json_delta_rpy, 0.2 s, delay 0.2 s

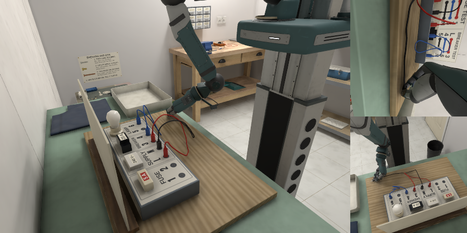R 385 -186 34, 25 -72 -65, 95 32 1, 0, tips 15 37 124, 16 59 126, 7 44 69. Camera 696 591 461, -34 -81 -47, -91 41 -5

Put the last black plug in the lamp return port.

{"arm": {"position": {"x": 0.1, "y": -0.6, "z": 4.1}, "rotation": {"roll": 0.8, "pitch": 1.5, "yaw": -0.5}, "middle": {"middle_x": 0.0, "middle_y": 0.1, "middle_z": -2.3}}}
